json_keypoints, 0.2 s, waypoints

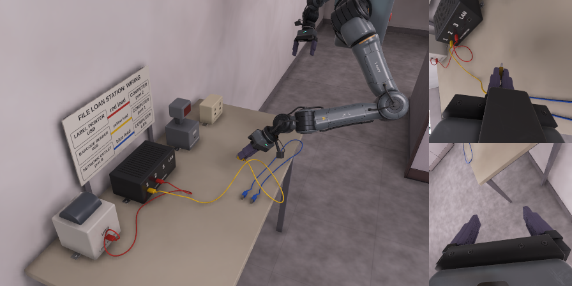R 269 -265 1007, -5 62 -79, 92 -27 -27, 94. L 305 545 870, 64 29 -71, -38 -69 -62, 8. Base. Camera -46 1593 1708, 34 -74 -58, -91 -41 0
{"right": {"points": [275.1, -339.5, 1101.6, 216.0, -250.3, 1022.8, 321.4, -280.6, 991.9]}, "left": {"points": [228.0, 510.9, 955.3, 299.8, 535.8, 861.4, 310.4, 554.9, 878.7]}, "base": [0.0, 0.0, 0.000]}

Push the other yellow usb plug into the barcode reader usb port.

{"right": {"points": [275.2, -339.8, 1101.7, 216.2, -250.5, 1022.9, 321.6, -280.9, 992.0]}, "left": {"points": [254.9, 480.1, 946.5, 330.6, 522.8, 863.1, 337.5, 534.5, 877.8]}, "base": [0.1, 0.1, 0.000]}
